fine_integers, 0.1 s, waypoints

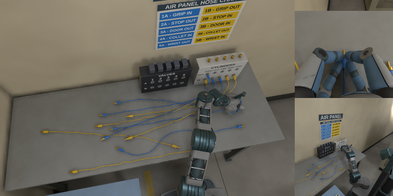R 518 -363 37, -11 -72 -68, -62 59 -52, 14, tips 0 -15 158, 15 0 157, 0 18 158, -18 0 158. Base. Camera 175 332 1226, 43 -16 -89, -33 -94 1
51783,-36263,3693,8019,-24655,10059,1431,0,-1516,15770,1529,0,15705,0,1814,15836,-1805,0,15827,0,0,0

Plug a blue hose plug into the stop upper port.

53477,-37164,6729,11196,-24085,10845,0,0,-1496,15754,1542,0,15703,0,59,14952,-49,0,14925,0,-6,-2
